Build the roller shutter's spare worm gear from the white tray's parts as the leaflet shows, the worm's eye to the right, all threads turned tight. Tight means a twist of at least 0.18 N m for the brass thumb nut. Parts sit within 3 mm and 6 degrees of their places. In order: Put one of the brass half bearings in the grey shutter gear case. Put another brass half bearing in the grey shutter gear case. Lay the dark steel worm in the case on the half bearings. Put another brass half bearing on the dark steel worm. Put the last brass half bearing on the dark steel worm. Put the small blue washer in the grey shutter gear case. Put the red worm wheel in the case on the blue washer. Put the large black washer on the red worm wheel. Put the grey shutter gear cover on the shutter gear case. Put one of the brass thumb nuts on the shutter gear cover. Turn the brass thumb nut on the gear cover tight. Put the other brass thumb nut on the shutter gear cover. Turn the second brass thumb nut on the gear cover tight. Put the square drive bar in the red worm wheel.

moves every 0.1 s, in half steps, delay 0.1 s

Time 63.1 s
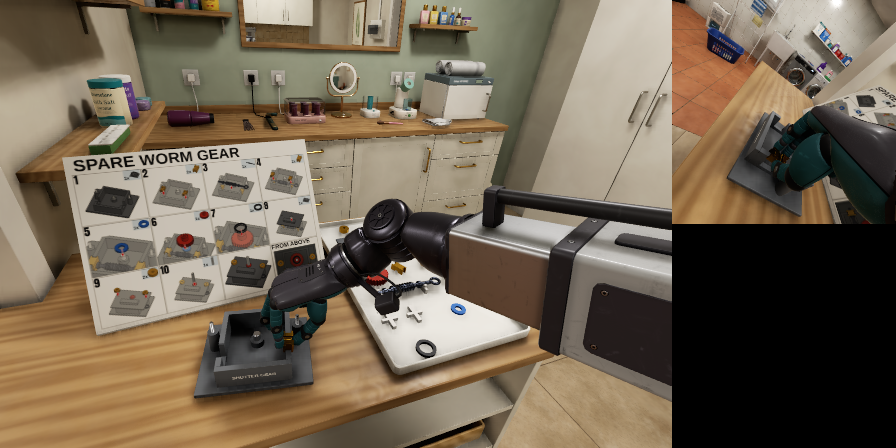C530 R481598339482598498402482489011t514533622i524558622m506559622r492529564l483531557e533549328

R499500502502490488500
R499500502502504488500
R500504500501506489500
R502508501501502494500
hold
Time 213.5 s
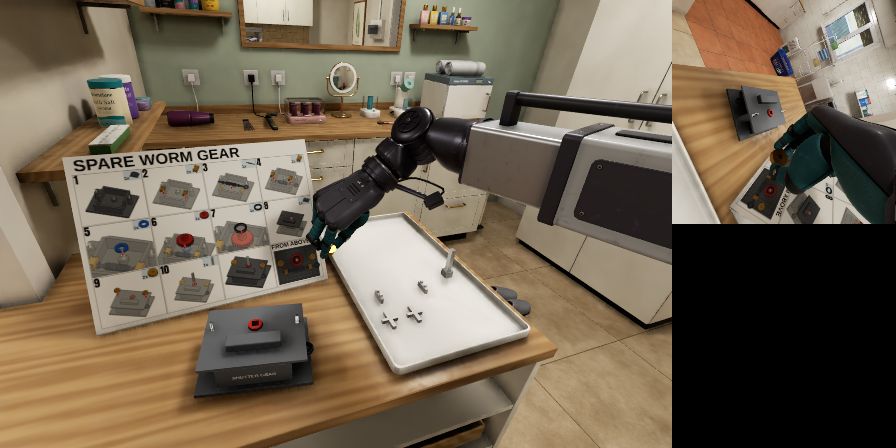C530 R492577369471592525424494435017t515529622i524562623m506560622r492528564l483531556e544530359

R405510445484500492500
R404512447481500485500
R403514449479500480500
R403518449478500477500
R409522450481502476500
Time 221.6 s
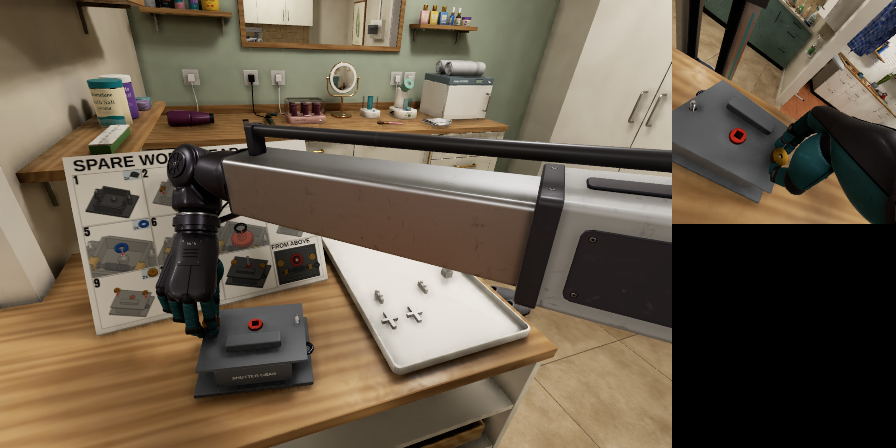C530 R451594343500600500509500400022t515528622i524564623m506565623r491531578l482532570e467542358

R502498501500512500500i500499500m500497500
R502498501500522500500t500505499i499498500m500498499l501500500
R501500503500548500500t501511497i499496499m500496498r500499496l501500497
R503500504500580500500l502499496
R504498502499598502500t501510497i499494498m500496498r500499496
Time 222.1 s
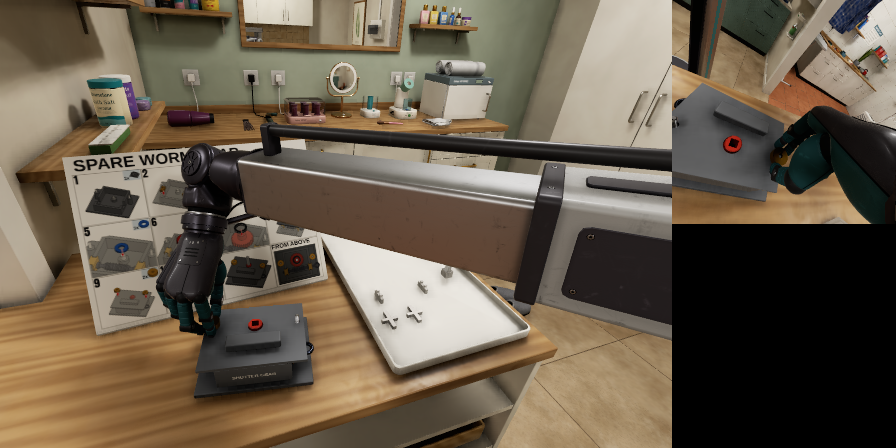C530 R450595343500600500481500402018t514530621i524563623m506562623r492531576l482532569e471542358

R504498502499602502500t502510497i499493498m500496498r500499496l502500496
R504498502499602502500t503512497m500495498r500499496l501499496
R502498501501604503500r500499496
R503498499502604501500t504511497i498493499r500499496l501499496
R503498499502602501500r500499496l501500496
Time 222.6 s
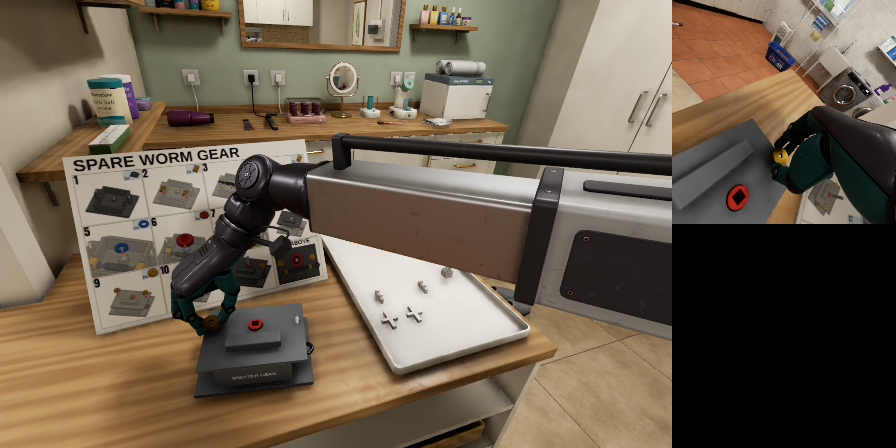C530 R451595343501600500409501459017t514530622i524563623m506562622r492529571l483530563e494542347

R502498501501602503500
R503498499502602501500i499492498r500499496l500500498
R503498499502602501500
R503498499502602501500r500500496l500501498
R501498498502602501500
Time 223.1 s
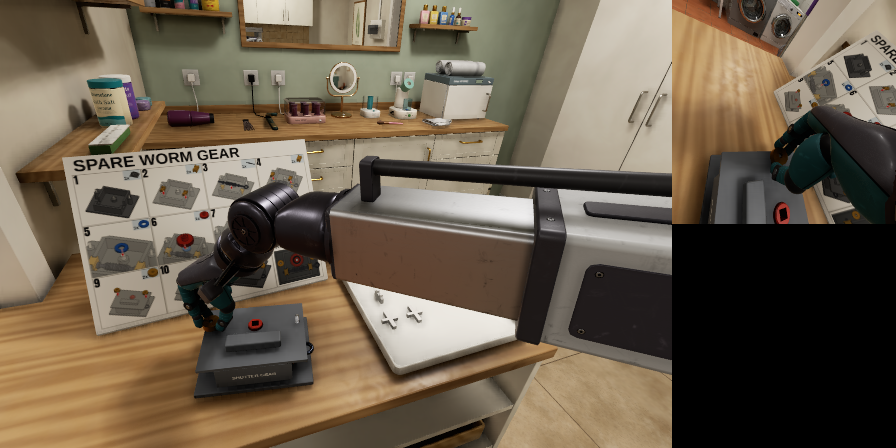C530 R451595344500600498414501551017t514530622i524563623m506562622r492528567l483530558e500541325

R500496500503602499500
R500496500503602499500
R500498500503604499500t505512496r500501498
R500498500504604497500
R499498502502602496500
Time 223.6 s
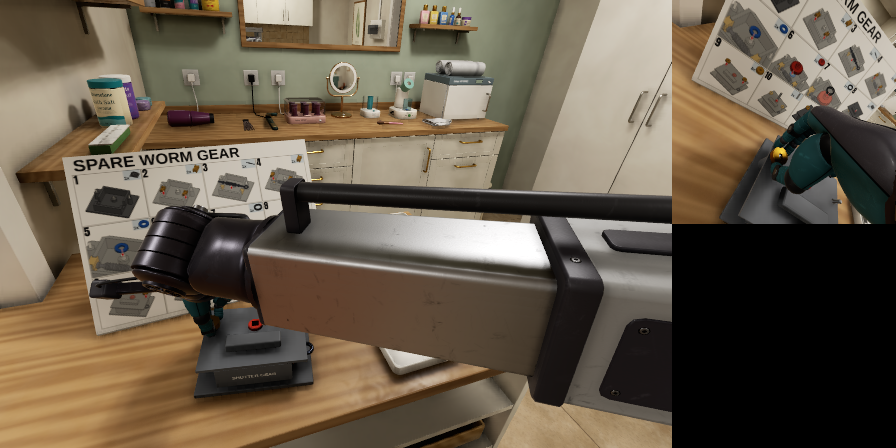C530 R451595344499600499493501600017t514530622i524563623m506562622r492529564l483531556e484542310

R499498502501602498500
R501498503501604498500
R501498503499604497500
R501498503499600497500
R501498503499568497500
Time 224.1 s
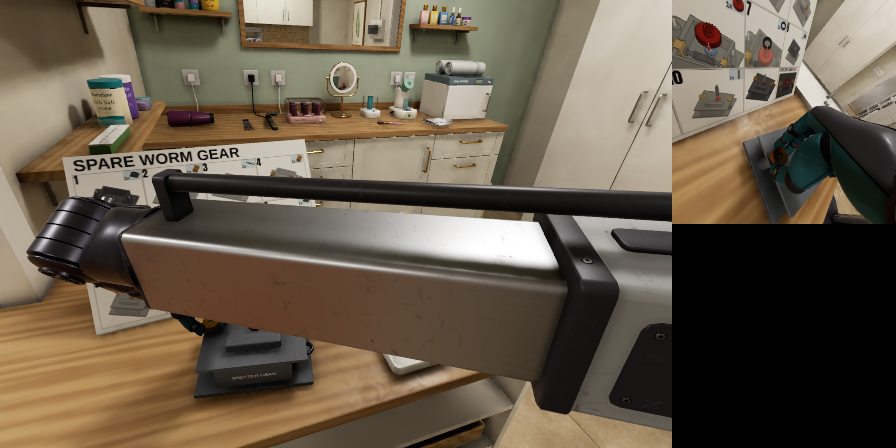C530 R451595343499600500577501563017t515530622i524563623m506562622r492529564l483531556e459542314

R501496503499528497500
hold
hold
Rt503507498i499495499m500498499
R501498503500494500500t501501500i500499500m500499500r500500499
R503498504500476500500t500499500i500501500m500501500r500500499
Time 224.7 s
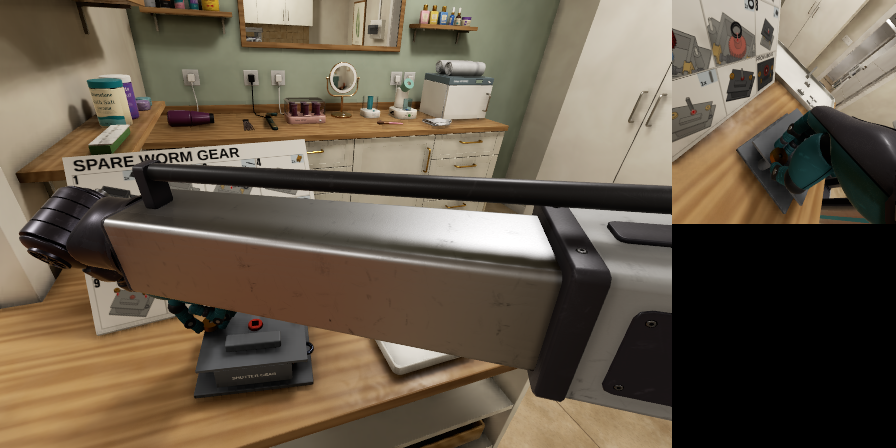C530 R451595343500600500589500546018t515530622i524563623m506562622r492529564l483531556e452542319

R503498504500454500500r499500500
R502498501500424500500t500499500i500501500m500501500r499500500
R502498501500402500500i500502500m500501500r500500499
R502498501500392500500t500496500i500506500m500504500r501500500
R502498501499390502500t500492500i500511500m500509500r500500504l500499504
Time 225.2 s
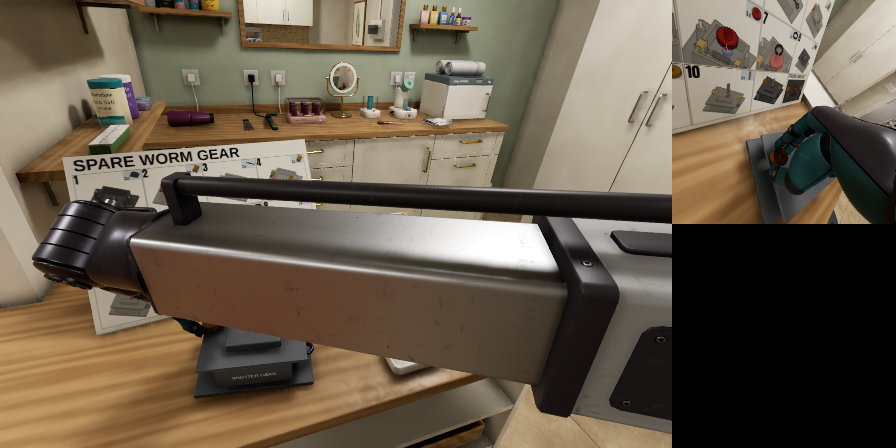C530 R451595344500600500553500585022t515527622i524565623m506564623r492529564l483531556e464542311

R502498501501390503500t500493500i500508500r500499506l500500509
R504498502501390503500t500497500i500504500m500506500r499501509l500499508
R504498500499390502500l500501508
R504498500499390502500
R502498501501392503500r500501503l500502505
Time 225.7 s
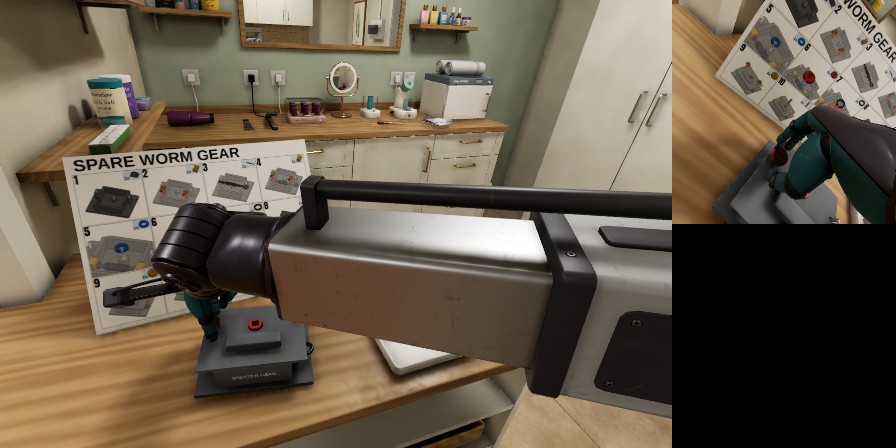C530 R451595343501600499455501589038t515521622i524574623m506573623r492529573l483530565e490541312

R503498504500396504500r500501503l500501502
R503498504498398504500l500501502
R503500504497396501500l500501502
R501500503497394501500
R499498502496390503500
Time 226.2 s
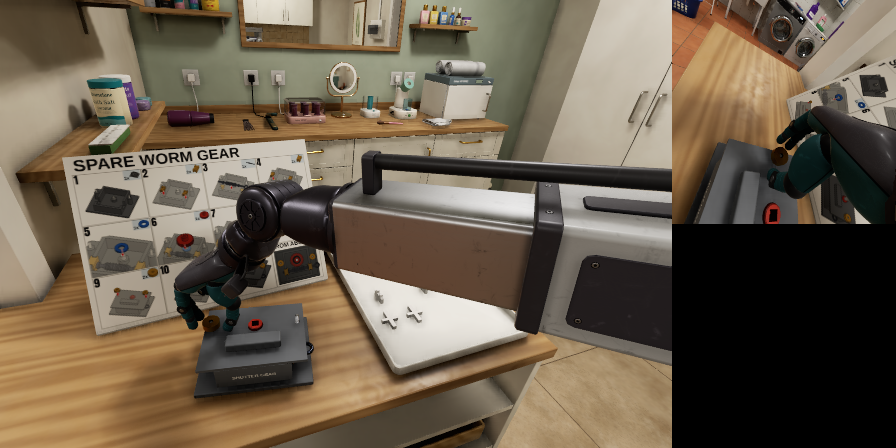C530 R451595343501600501401501511038t515521622i524574623m506574623r492531577l482532569e500542331

R499498502496388503500l500500501
R501498503496390500500t500501500i500498500m500499500
R502498501496390498500t501503500i500497500
R502498501496388498500t501507498i499493499m500497499r500500498l501500499
R502498501496388498500t500502500i500495500m500498500r499500500l500500501
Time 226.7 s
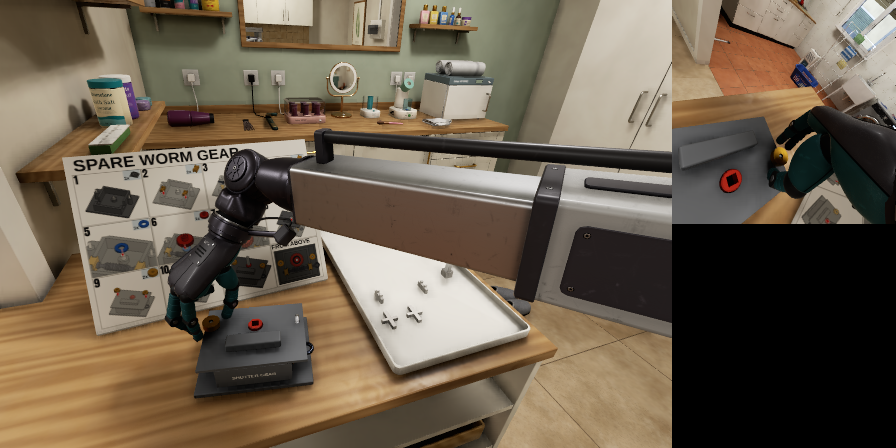C530 R451595343500600501439501421036t515522622i524572623m506573623r492531578l482532570e486542353

R502498501496392498500t500504500i500493500m500496500
R501498503498426499500
Rt500503500i500493499m500496500
R504498502499494497500t500503500i500494499m500496500
Rt500504500i500499500m500496500
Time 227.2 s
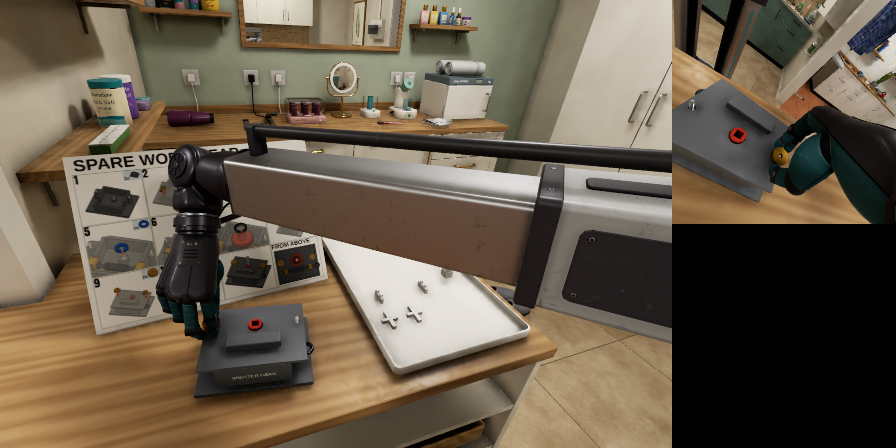C530 R451595343499600500508500400024t515527622i524564623m506568623r491531578l481532571e467542357

R502498501498502499500t500499500m500496500
R502498501498504499500m500496500
R502498501500510500500m500496500
R501498503500520500500t500501500i500499500m500501500
R501500503500550500500t500506499i499496499m500499499r500500499l501500499
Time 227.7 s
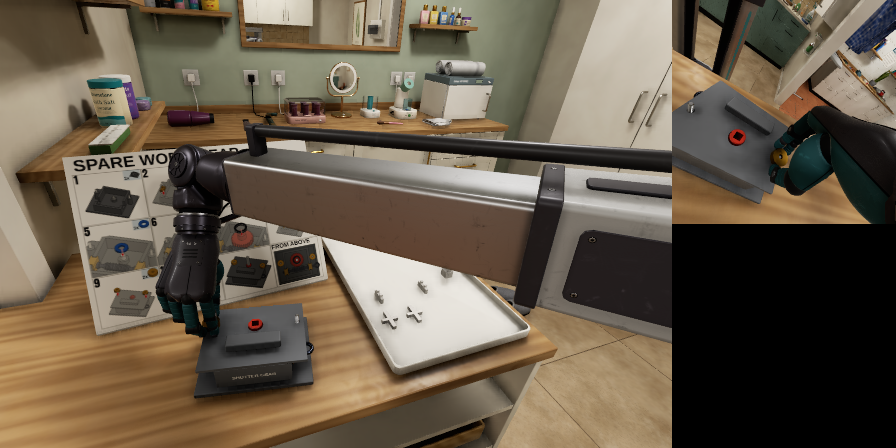C530 R451595343500600500505500400022t515526622i524563623m506563623r491531578l481532571e467542358

R503500504500582500500t501511497i499494498m500496498r501499496l502499496
R504498502500598500500t501513496i498492498m500494498
R501498503501602503500r500499496l502499496
R501498503501602503500r500499496l502500496
R504498502501604503500t503511497i499492498r500499496l501500496
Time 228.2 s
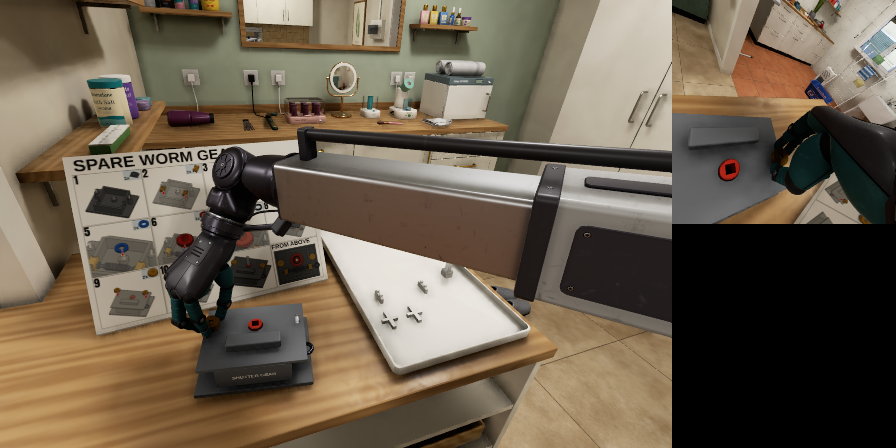C530 R451595343501600500438500421018t514529621i524562623m506562622r492530575l483531566e486542354

R504498502502604501500r500499496l501499496
R504498502502602501500r500499496l501499496
R504496502502602501500r500499496l501500496
R504496502502602501500r500499496
R502498501504602502500r500499496
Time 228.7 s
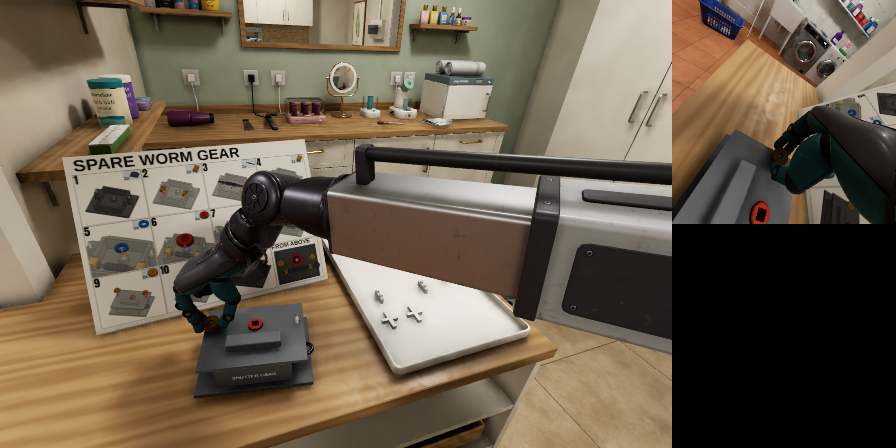C530 R451595343501600499400501506018t515530621i525563623m506563623r492529570l484530560e500542334

R503498499504600502500i498491498r500500496l500500498
R503496499502602501500
R502496501503602499500
R502498501503602499500m499494498r500500497
R502498501501604498500
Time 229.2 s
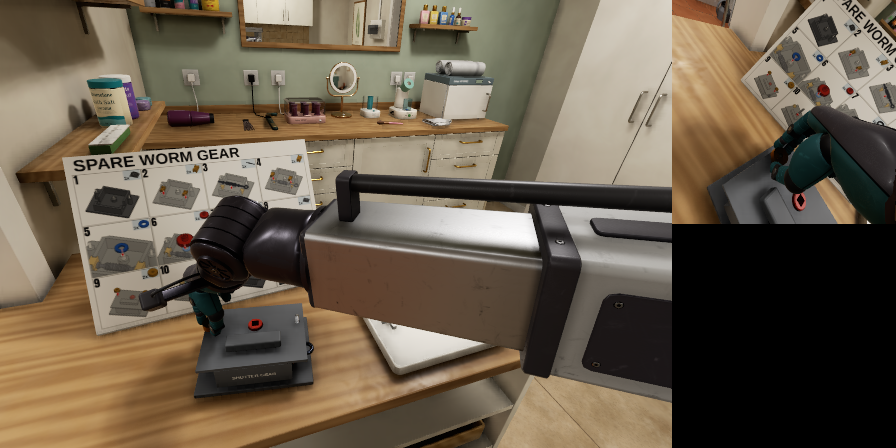C530 R451595344500600499447501585018t515530621i525563623m506563623r492528566l484531557e493542314

R502498501501604498500
R502498501502602496500
R502498501502602496500
R502498501499602497500
R502498501499604497500
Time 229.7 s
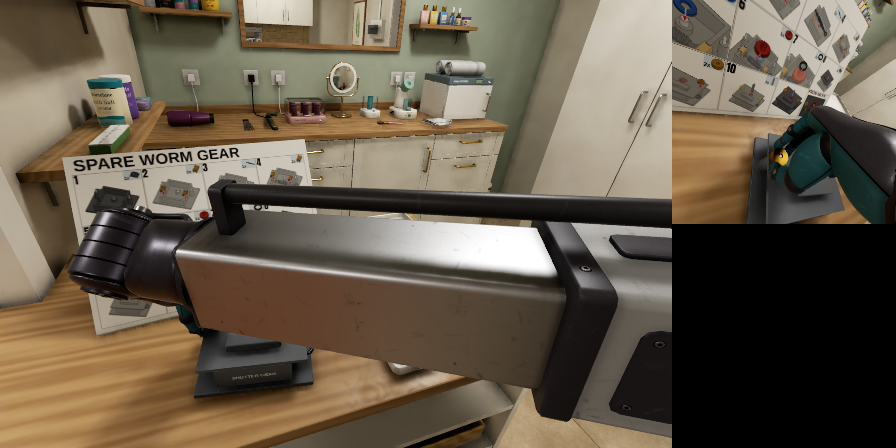C530 R451595344499600500539501592017t515530622i525562623m506562622r492528565l484531556e469542310

R502498501499602497500
R502496501499568497500
R502496501499528497500
Rt501509497i498493498m501497498r500501498
R502498501498500499500t501507498i498494499m501498499
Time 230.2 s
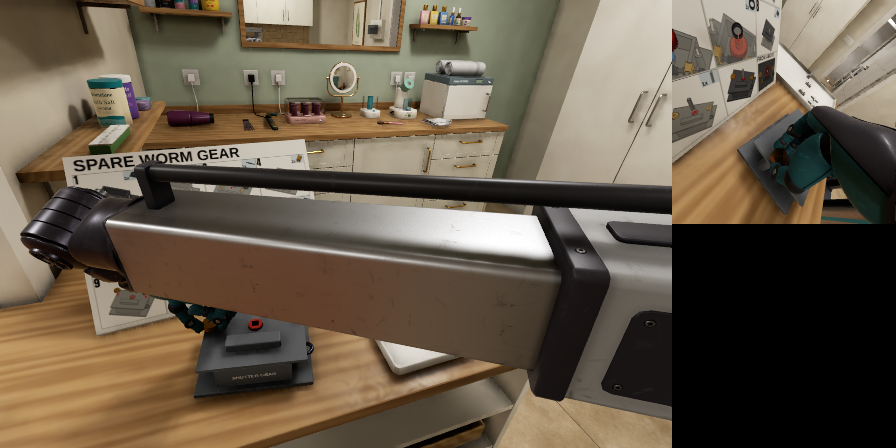C530 R451595343500600501589500546017t515530622i525562623m506562622r492528565l484531556e453542319

Rt501506498i499495499
Rt500503500i500498500m500499500r500500499
R504498502500496500500t500501500i500499500m499500500r500499500
R502498501500480500500t500499500i500501500
R502498501500460500500m499501500
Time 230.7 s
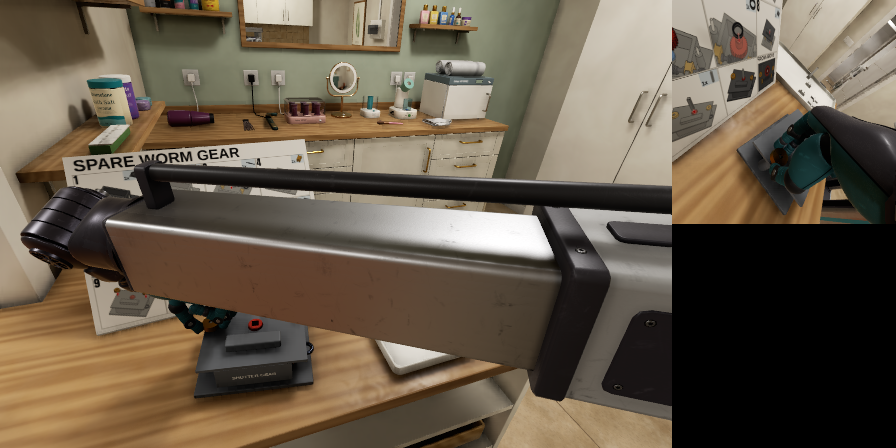C530 R451595343500600500588500548019t515528622i525563623m506563623r493528565l484531556e453543319

R501498503500430500500t500499500i500501500m500501500
R503498504499404502500t500498500i500504500m500503500
R504498502499394502500t500494500i500510501m500507500r499500502l500500502
R502498501502392501500t500492499i500512500m501509500r499501505l499500508
R502498501502390501500t500495500r499500506l499500507
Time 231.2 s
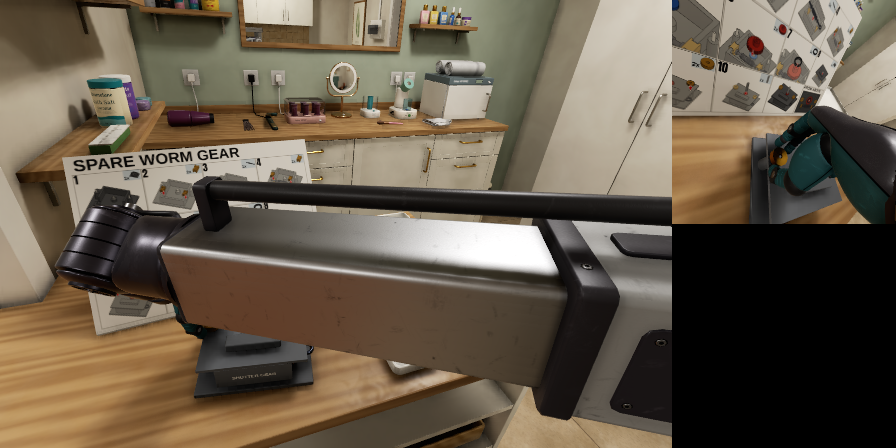C530 R451595343500600499529501596030t515524622i525570624m505568623r492528566l483530557e468542310

R504498502501390503500t500499500i499502499r499502508l499502510
R504498502499390502500r500502506
R502500501499390502500t500501500i499498500r500502505l500501505
R503500504500392504500l500501504
R503498504500394504500r500501502l500501502
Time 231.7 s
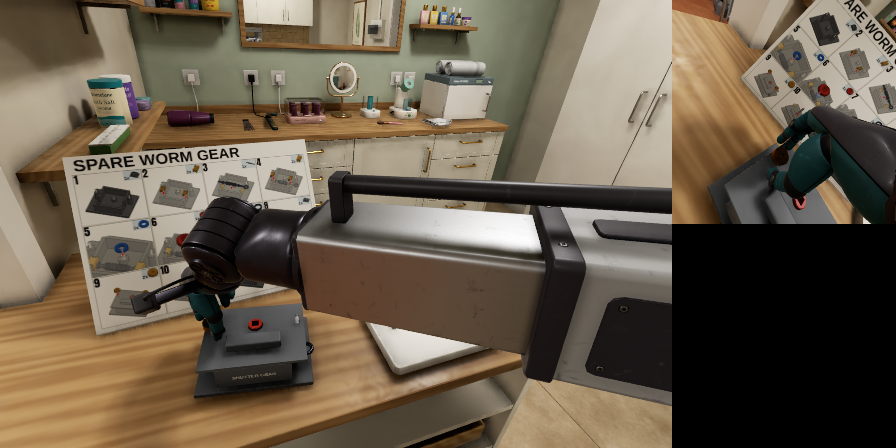C530 R451595343502600500433501574037t515522622i524574623m506573623r492530576l482532568e493542314

R503498504498396504500l500501502
R502498505496396503500
R502498505497394501500
R501498503497392501500
R502498501496390503500
